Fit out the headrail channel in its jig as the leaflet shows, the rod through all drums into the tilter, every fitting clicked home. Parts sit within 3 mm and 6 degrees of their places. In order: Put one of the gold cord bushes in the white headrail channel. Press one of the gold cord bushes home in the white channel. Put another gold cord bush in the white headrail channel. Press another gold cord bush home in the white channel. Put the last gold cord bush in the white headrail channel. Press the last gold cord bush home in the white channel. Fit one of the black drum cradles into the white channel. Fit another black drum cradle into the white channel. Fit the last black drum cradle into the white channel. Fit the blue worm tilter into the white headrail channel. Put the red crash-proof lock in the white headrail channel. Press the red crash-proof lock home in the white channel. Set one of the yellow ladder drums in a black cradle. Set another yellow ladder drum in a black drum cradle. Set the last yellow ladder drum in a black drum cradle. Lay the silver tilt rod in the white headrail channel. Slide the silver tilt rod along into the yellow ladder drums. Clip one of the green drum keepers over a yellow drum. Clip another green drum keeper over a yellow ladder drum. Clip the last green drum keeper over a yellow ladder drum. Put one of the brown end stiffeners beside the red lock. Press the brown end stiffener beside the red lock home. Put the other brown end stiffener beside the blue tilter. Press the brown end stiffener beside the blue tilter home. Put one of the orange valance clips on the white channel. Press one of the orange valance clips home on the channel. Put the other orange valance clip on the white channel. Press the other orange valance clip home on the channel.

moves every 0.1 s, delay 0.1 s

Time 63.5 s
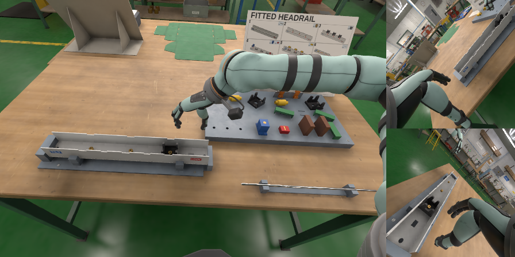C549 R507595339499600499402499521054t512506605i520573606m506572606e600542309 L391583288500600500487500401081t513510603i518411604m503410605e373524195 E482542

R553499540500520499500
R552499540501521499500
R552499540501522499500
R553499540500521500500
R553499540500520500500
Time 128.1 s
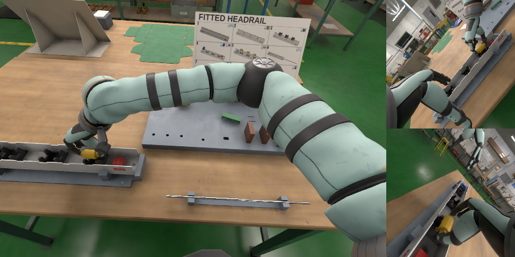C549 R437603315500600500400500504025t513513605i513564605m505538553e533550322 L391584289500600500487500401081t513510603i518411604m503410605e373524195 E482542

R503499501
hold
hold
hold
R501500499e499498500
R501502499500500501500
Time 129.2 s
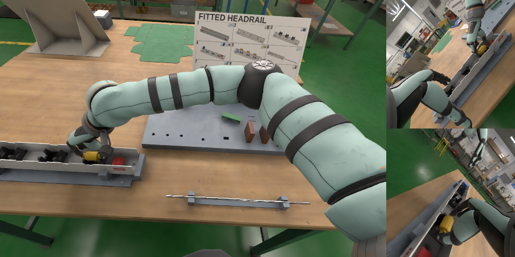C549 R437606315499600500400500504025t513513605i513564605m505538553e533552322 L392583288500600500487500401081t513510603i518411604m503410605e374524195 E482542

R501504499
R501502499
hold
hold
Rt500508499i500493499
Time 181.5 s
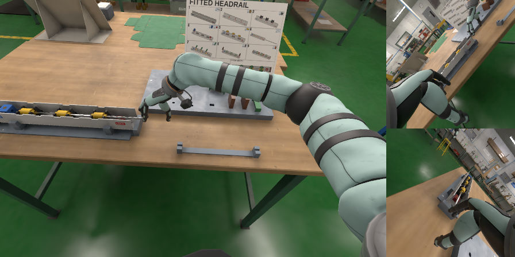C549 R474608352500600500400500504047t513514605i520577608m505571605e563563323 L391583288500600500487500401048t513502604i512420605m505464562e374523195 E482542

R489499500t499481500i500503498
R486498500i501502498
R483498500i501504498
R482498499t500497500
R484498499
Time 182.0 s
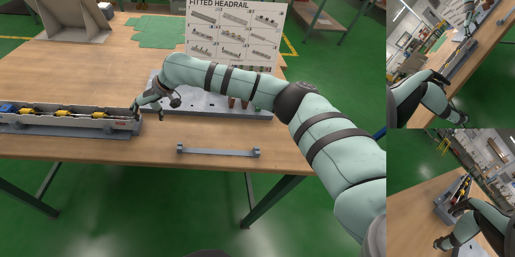C549 R466608352500600500400500504064t512500604i520576606m505578605e554563323 L391583288500600500487500401048t513502604i512420605m505464562e374523195 E482542

R487498499
R491498500
R493498500
R491499499
R491499500
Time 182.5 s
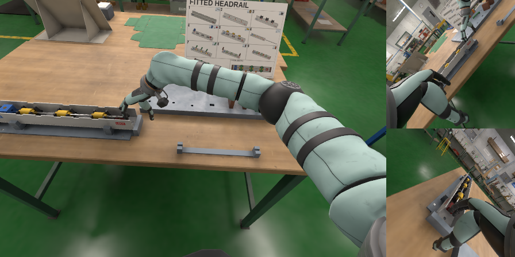C549 R459608353500600500400500504066t512500604i520579605m505578605e548563323 L391583288500600500487500401048t513502604i512420605m505464562e374523195 E482542

R492498499
R493498499
R496498500
R498498500
hold
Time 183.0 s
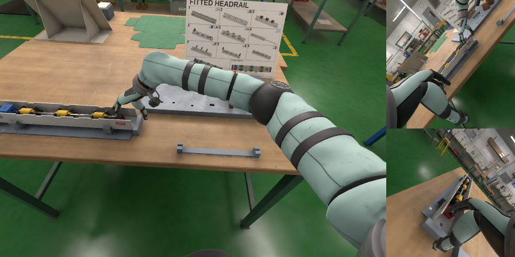C549 R455608353500600500400500504066t512500604i521578605m505578605e544563322 L391583288500600500487500401048t513502604i512420605m505464562e374523195 E482542

Ri499500500
R504497499
R507494498
R511486498
R512479499
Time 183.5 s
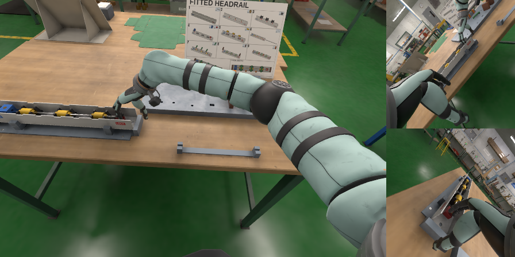C549 R456607353500600500400500504066t512500604i520578605m505579605e547562323 L391583288500600500487500401048t513502604i512420605m505464562e374523195 E482542

R508484499
hold
R501498500
hold
R503497499t500498500i500503500m500503500
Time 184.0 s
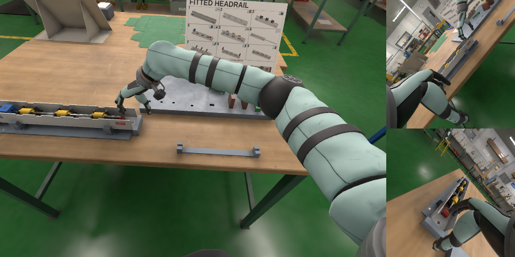C549 R459602353500600500400500504066t512500604i520578605m505579605e548560323 L391583288500600500487500401048t513502604i512420605m505464562e374523195 E482542

R509488502t500496500i500504500m500504500
R518480506
R534484512500502500500
R548491518500505500500e536493500
R557495522500507500500
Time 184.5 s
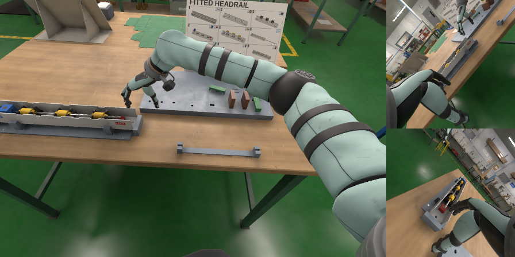C549 R470596357500600500400500506074t512496604i520582605m505582605e560556324 L391583288500600500487500401048t513502604i512420605m505464562e374523195 E482542

R560497524499508500500
R561499524499509500500
R560499524500510499500
R560499523500510499500
R560499523500510500500
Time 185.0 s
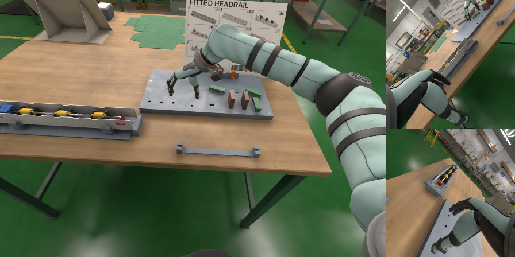C549 R502595371500600500403500523074t512496604i520582605m505582605e582555319 L391583288500600500487500401048t513502604i512420605m505464562e373523195 E482542

R560499523500510500500
R560499524500510499500
R559498524500510499500
R559499523500509500500e512495494
R559499523500509500500
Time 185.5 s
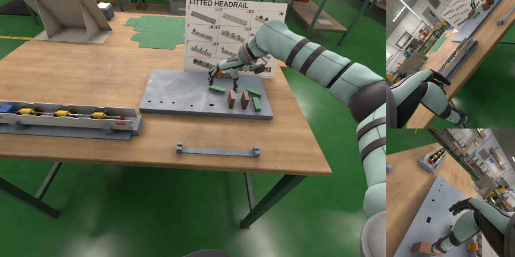C549 R532595383500600500408500540074t512496604i520582605m505582605e592555314 L391583288500600500487500401048t513502604i512420605m505464562e373524195 E482542

R557501522500508499500
R550508519500506499500
R540515515501505499500
R524519509501503499500
R512520504
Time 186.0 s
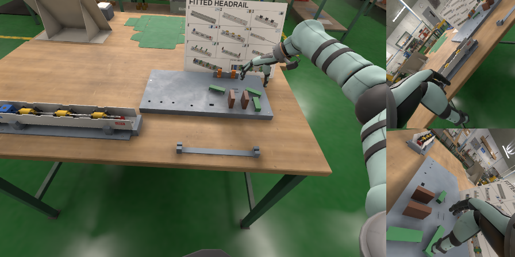C549 R563600396499600499415500552074t512496604i520582605m505582605e592557314 L391583288500600500487500401048t513502604i512420605m505464562e373523195 E482542

R504513501
hold
hold
hold
hold
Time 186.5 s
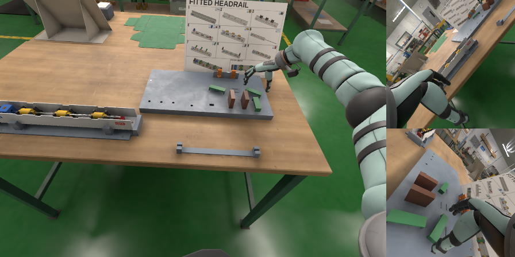C549 R565605396500600500415500553074t512496604i520582605m505582605e591558314 L391583288500600500487500401048t513502604i512420605m505464562e373523195 E482542

hold
R499498498
R498498498
hold
hold
hold
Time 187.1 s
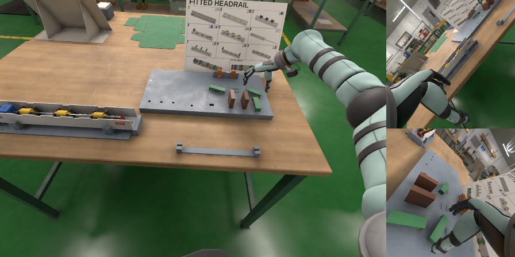C549 R564605396500600500415500553074t512496604i520582605m505582605e591558314 L391583288500600500487500401048t513502604i512420605m505464562e373523195 E482542

R500505499
R500511499
R500511499
R500509498
R500507498
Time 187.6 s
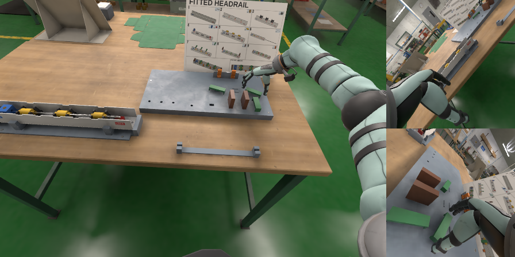C549 R564610396500600500415500553074t512496604i520582605m505582605e590561314 L391583288500600500487500401048t513502604i512420605m505464562e373523195 E482542

R500504499
hold
hold
Rt500503500i500496500m500497500
Rt500505500i500494500m500494500
Rt500505500i500494500
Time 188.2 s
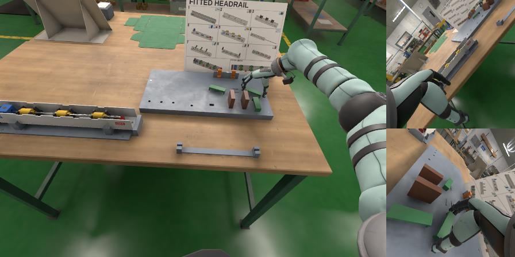C549 R564612396500600500415500553070t513497605i520580605m505581605e590562314 L391583288500600500487500401048t513502604i512420605m505464562e373523195 E482542

Rt500505500i500494500m500495500
R500499498t500505500i500494500m500495500
Rt500499500i500499500m500495500
Rt500505500i500497500m500498500
Rt501518500i500491500m500494499
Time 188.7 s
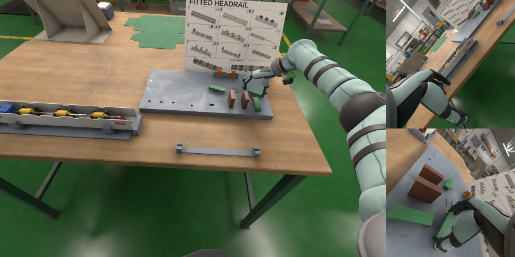C549 R564612396500600500415500553061t513501604i520574605m505574605e590562314 L391583288500600500487500401048t513502604i512420605m505464562e373523195 E482542

Rt502530498i499486500m500489499
Rt502533496i499484499m500486498
Ri499482499m500485498
Rt502532495
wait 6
R501499498
hold
hold
hold
R500486499
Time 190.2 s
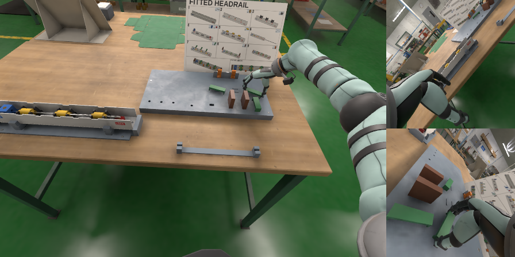C549 R564612396500600500415500553058t513503605i520574605m505574605e590562314 L391583288500600500487500401048t513502604i512420605m505464562e373523195 E482542

R500471499
R500460498
R500457498
R500471499
R500490499
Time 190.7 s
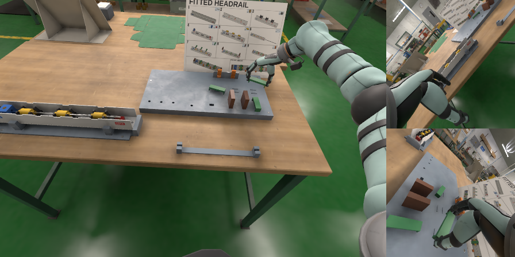C549 R564595396500600500415500553058t513503605i520574605m505574605e592554314 L391583288500600500487500401048t513502604i512420605m505464562e373523195 E482542

R500498499
hold
hold
B503505500
B509514500
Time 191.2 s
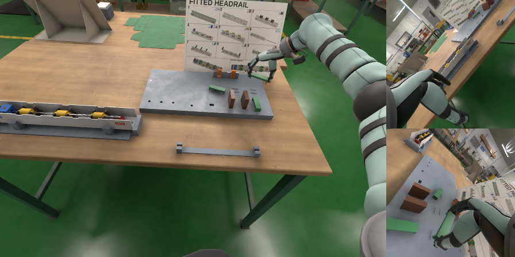C549 R564595396500600500415500553058t513503605i520574605m506574605e591554314 L391583288500600500487500401048t513502604i512420605m505464562e372523195 E482542

B515524500
B521533500
B526541500
B530547500
B532551500
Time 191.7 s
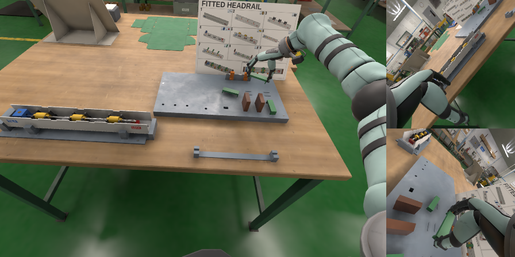C549 R563595397500600500415500553058t513503605i520574605m506574605e588554315 L391583288500600500488500401048t513502604i512420605m505464562e369524196 E482542

B533553500
B533553500
B532551500
B530547500
B526541500
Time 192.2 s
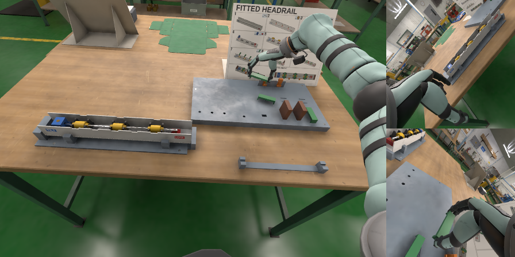C549 R564595396500600500415501553058t513503605i520574605m506574605e593554314 L391583288500600500487500401048t513502604i512420605m505464562e374523195 E482542

B521534500
Rt503532495i498482498 B516525500
B510515500
hold
hold
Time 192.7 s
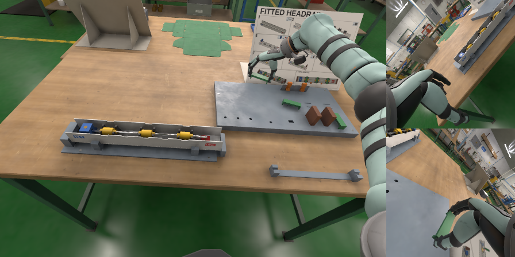C549 R565594396501600500415501553058t513503605i520574605m505574605e594554313 L392583288500600500487500401048t513502604i512420605m505464562e375523194 E482542

hold
hold
hold
hold
hold
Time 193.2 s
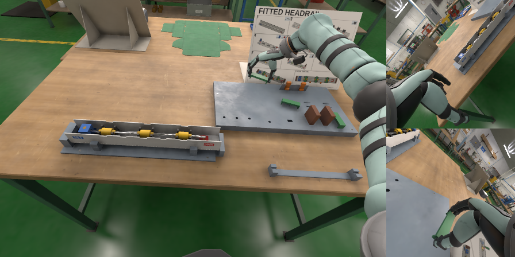C549 R564595396500600500415500553058t514503605i520574605m505574605e592554314 L391583288500600500487500401048t513502604i512420605m505464562e373524195 E482542

hold
hold
hold
R491498491500503500500
R480498482500506500500
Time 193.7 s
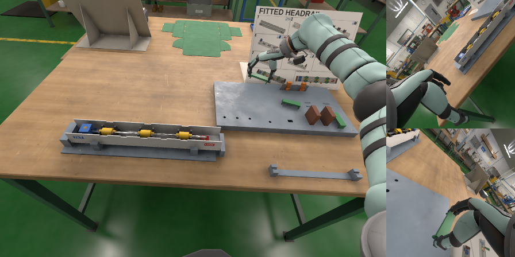C549 R564595396500600500415500553058t514503605i520574605m505574605e594554313 L391583288500600500487500401048t513502604i512420605m505464562e373523195 E482542

R471498472500511500500
R463498464500515500500
R457499458500519500500
R452499455500523501500t501532495
R450499454500525501500
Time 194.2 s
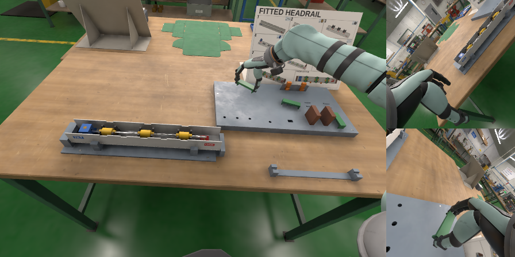C549 R544595378502600500434501575058t514503605i520574605m505574605e606547304 L391583288500600500487500401048t513502604i512420605m505464562e373524195 E482542

R450499454499526501500
R451498455499526501500
R452498456500526501500
R452498457500525501500
R453499457500522500500
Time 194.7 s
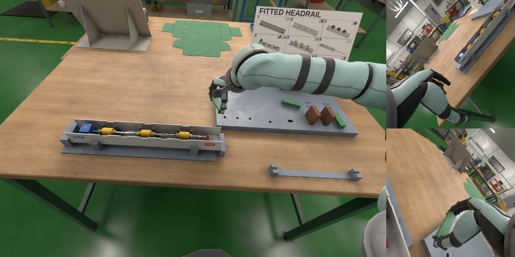C549 R517595353500600500478500597058t513503605i520573605m505574605e592547314 L391583288500600500487500401048t513502604i512420605m505464562e373524195 E482542

R459501461499518500500
R465504468499514500500
R477510478499508500500
R487513486499503500500
R496509493
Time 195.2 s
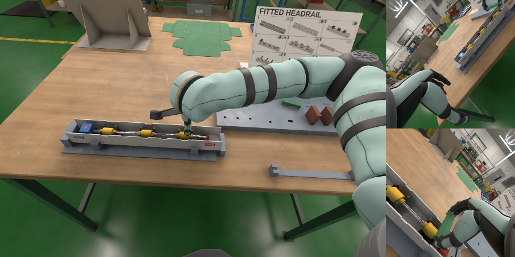C549 R499598337500600500503500600058t513503605i520573605m505574605e573546323 L391583288500600500487500401048t513502604i512420605m505464562e374524195 E482542

hold
R501499499
hold
hold
hold
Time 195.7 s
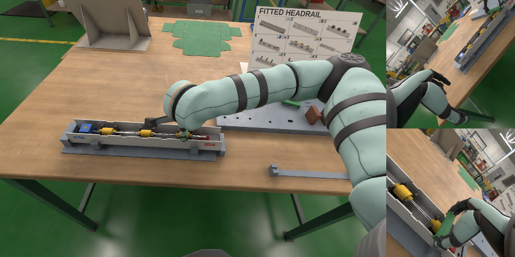C549 R497600336500600500503500600058t513503605i520573605m505574605e570547323 L391583288500600500487500401048t513502604i512420605m505464562e374523195 E482542

hold
R502499500
hold
R501498500t500532495i499483498
hold
hold
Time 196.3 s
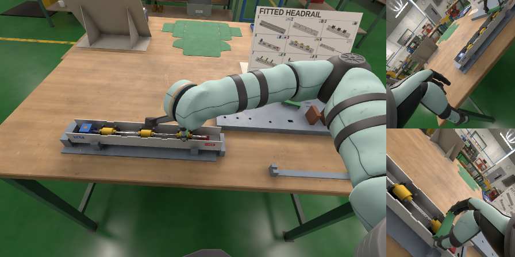C549 R497600336500600499503501600058t512503605i520573605m505574605e570547323 L391583288500600500487500401048t513502604i512420605m505464562e373524195 E482542

R501499499501501500500
R502500499
R501502499
R501504499
R501505499t503532495
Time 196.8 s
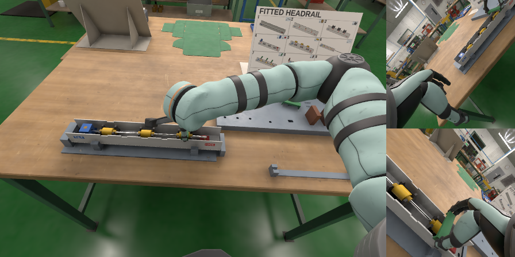C549 R497601336500600500504500600058t511503604i520573605m505574605e570548323 L391583288500600500487500401048t513502604i512420605m505464562e374524195 E482542

R501505499
R501504499
R501503500
R501504500
R501506499t504533495i499483499
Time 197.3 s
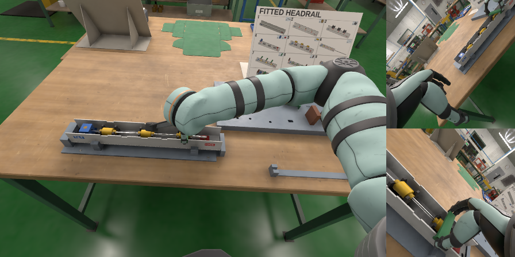C549 R497604336500600500504500600058t511503604i520573605m505574605e570550323 L391583288500600500487500401048t513502604i512420605m505464562e373524195 E482542

R501508500
R501509500499500500500
R501509500
R501508500
R501504500
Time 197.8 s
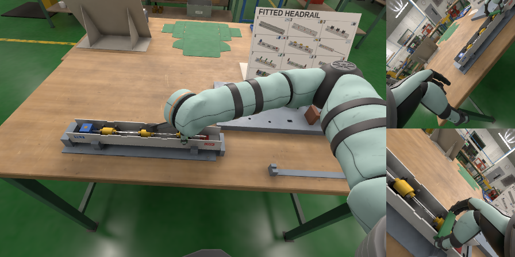C549 R497605337500600501504499600058t512503604i520573605m505573605e570551324 L391583289500600500487500401048t513502604i512420605m505464562e373524196 E482542

R501500499
R501497499
R502494499
hold
Rt502533495
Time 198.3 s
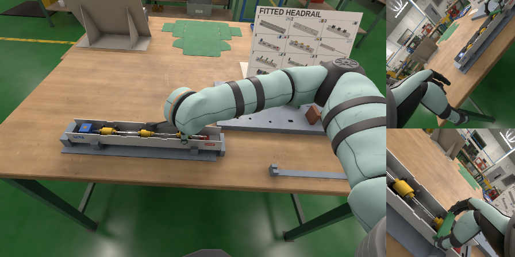C549 R498604336500600500504500600058t512503604i520573605m506574605e570550323 L391583288500600500487500401048t513502604i512420605m505464562e374523195 E482542

R501496499
hold
hold
R501499499t501523498i499488499m500489498
R501500499t500507500i500497500m500497500
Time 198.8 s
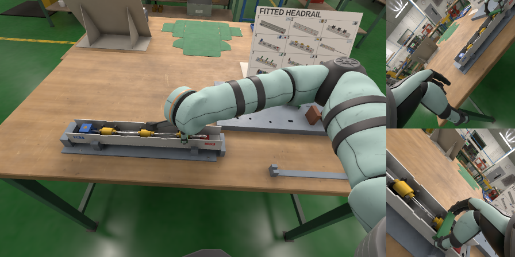C549 R497604336500600500504500600058t512503604i520573605m506574605e570550323 L391583288500600500487500401048t513502604i512420605m505464562e374523195 E482542

R501500499t500499500i500501500m500501500
Rt500499500i500501500m500501500
Rt500499500i500502500m500502500
R502496499t500498500i500502500m500502500
R506485500t500495500i500506500m500506500
R514475502t501498500i500504500m500503500
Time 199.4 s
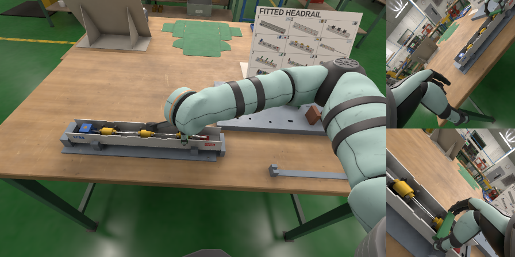C549 R498603336500600500504500600065t512499604i520577605m506577605e571548323 L391583288500600500487500401048t513502604i512420605m505464562e374523195 E482542

R533477505t501497500i500505500m500505500
R553486508t501499500
R563493510t500499500
R567497512
R567499512
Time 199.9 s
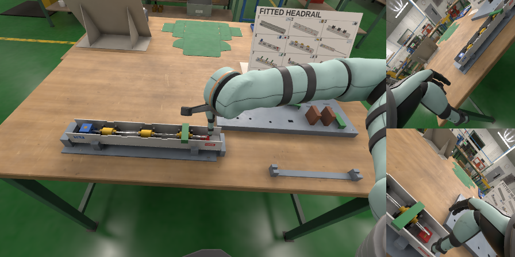C549 R522595341500600500504500600074t513496604i520583605m506583605e599542309 L391583288500600500487500401048t513502604i512420605m505464562e373523195 E482542

R566499511
R565498511
R565498511
R566498512
R566498512
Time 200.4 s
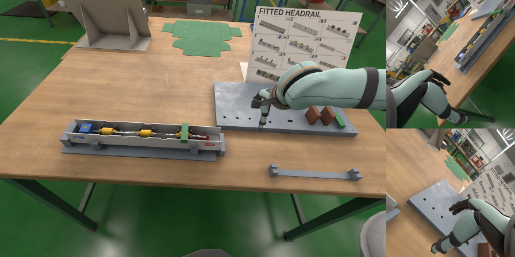C549 R555595347500600500504500600074t513496604i520583605m506583605e618533287 L391583288500600500487500401048t513502604i512420605m505464562e373524195 E482542

R566499511
R566499511
R566498511
R565498511
R565498511
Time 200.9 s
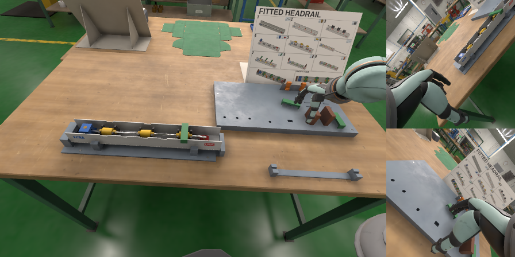C549 R592595354500600499504501600074t513496604i520583605m506583605e622522269 L391583288500600500487500401048t513502604i512420605m505464562e373524195 E482542

R564499511
R558499510
R550501508
R538504506
R526506504
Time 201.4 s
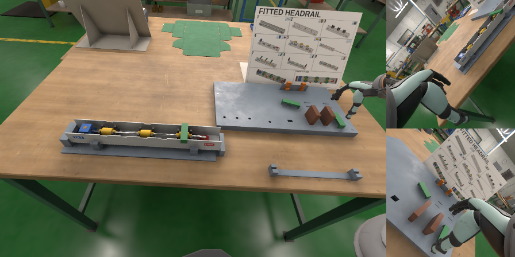C549 R626595360499600500505500600074t513496604i520583605m506583605e622523269 L391583288500600500487500401048t513502604i512420605m505464562e373524195 E482542

R513504501500499499500
hold
hold
hold
hold
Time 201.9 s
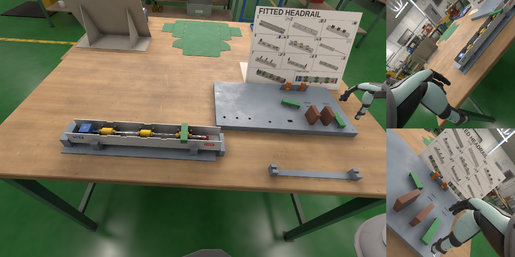C549 R633598361500600500504500600074t513496604i520583605m506583605e622525272 L391583288500600500487500401048t513502604i512420605m505464562e373524195 E482542

hold
R499499499
R498499498
hold
hold
R500498499
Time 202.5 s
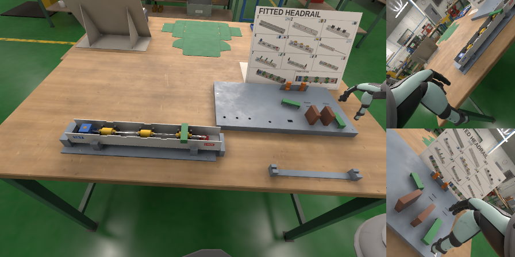C549 R632598361500600500504500600074t513496604i520583605m506583605e622525272 L391583288500600500487500401048t513502604i512420605m505464562e373524195 E482542

hold
R500502500
R500510500
R500517500
R500520499
R500519499
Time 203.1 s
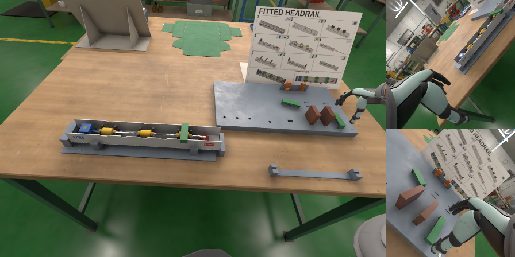C549 R632604362500600500504500600074t513496604i520583605m506583605e622527273 L391583288500600500487500401048t513502604i512420605m505464562e373524195 E482542

R500515499
R500511499
R500508498
R500505499
R500501499
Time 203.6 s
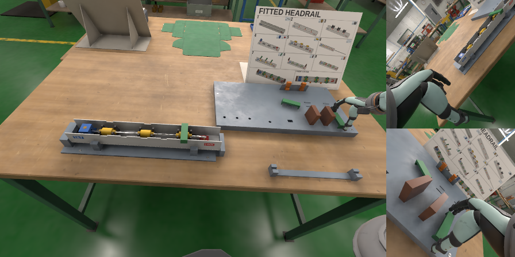C549 R633612362500600500504500600074t513496604i520583605m506583605e622531277 L391583288500600500487500401048t513502604i512420605m505464562e373524195 E482542

hold
Rt500504500i500497500m500497500
Rt500506500i500495500m500495500
Rt500506500i500495500
Rt500506500i500495500m500495500
Rt500506500i500495500m500495500
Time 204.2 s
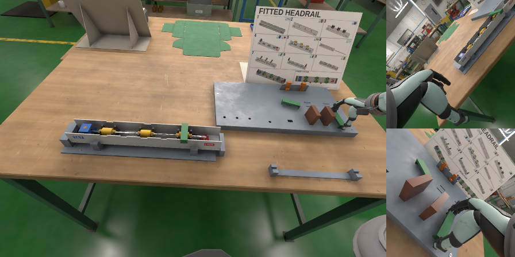C549 R633612362500600500504500600063t513502604i520577605m506578605e622531276 L391583288500600500487500401048t513502604i512420605m505464562e373524195 E482542

Rt500501500i500499500m500495500
Rt500507501i499497501m500498500
Rt501520499i499492500m500493499
Rt502531496i499486500m499487498
Rt502532495i499484499m499485498
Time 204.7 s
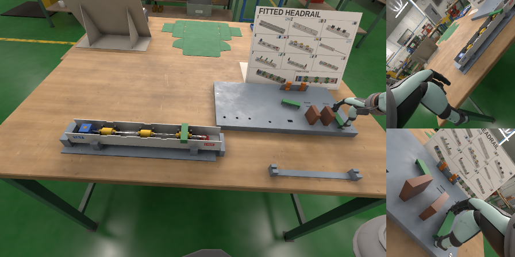C549 R633612362500600500504500600058t513505605i520576605m506576605e622531277 L391583288500600500487500401048t513502604i512420605m505464562e373524195 E482542

Rt502532494i499483499m499484497
hold
R500499499
hold
hold
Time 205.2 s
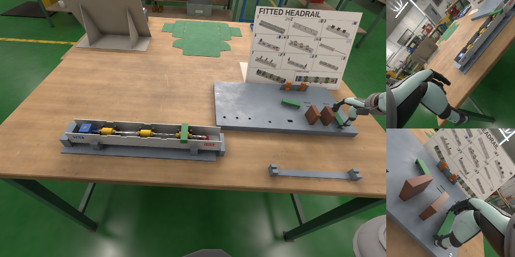C549 R633612362500600500504500600058t513505605i520576605m505576605e622531277 L391583288500600500487500401048t513502604i512420605m505464562e373524195 E482542

hold
R500486499
R497473499
R487463497
R474460495
R456471492t501532494m500485498e501489485
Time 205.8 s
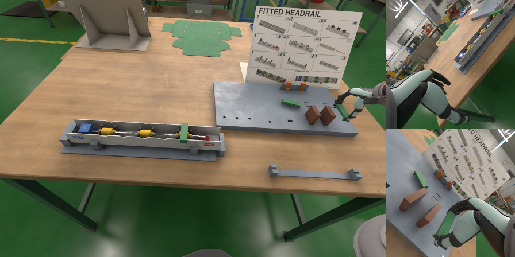C549 R627598361501600500504500600058t513505605i520575605m505576605e622524271 L391583288500600500487500401048t513502604i512420605m505464562e373524195 E482542

R441486490e500493491
R436494490e499496499
R435498490e499501505
R434498490
R435499489
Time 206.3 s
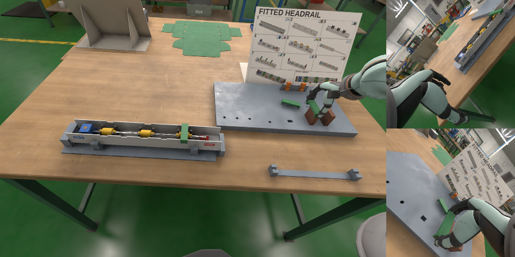C549 R592595356501600500504500600058t512505604i520575605m505576605e622523271 L391583288500600500487499401048t513502604i512420605m505464562e373524195 E482542

R435499489
R435499490
R435499490
R435499490
R436499490e475522546
